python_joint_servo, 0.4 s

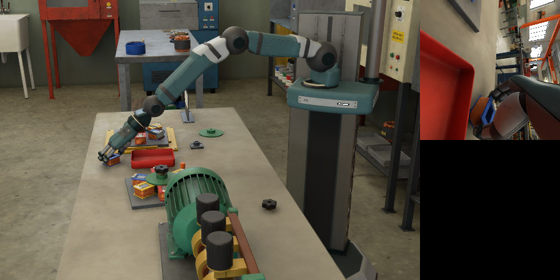R joints 52 72 60 -1 -50, 532 -619 23, -14 -56 -82, 97 -24 0, 47, tips 15 15 124, 21 77 126, 4 77 125. Torso joints 635. Base. Camera 1955 343 681, -87 -36 -33, -38 92 -1
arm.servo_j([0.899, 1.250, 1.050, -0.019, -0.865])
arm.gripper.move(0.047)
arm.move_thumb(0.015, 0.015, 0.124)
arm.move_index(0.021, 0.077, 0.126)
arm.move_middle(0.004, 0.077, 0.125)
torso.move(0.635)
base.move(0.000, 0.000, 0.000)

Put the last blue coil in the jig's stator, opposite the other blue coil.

arm.servo_j([0.917, 1.314, 0.839, 0.272, -0.510])
arm.gripper.move(0.032)
arm.move_thumb(0.016, 0.032, 0.122)
arm.move_index(0.021, 0.065, 0.123)
arm.move_middle(0.004, 0.071, 0.124)
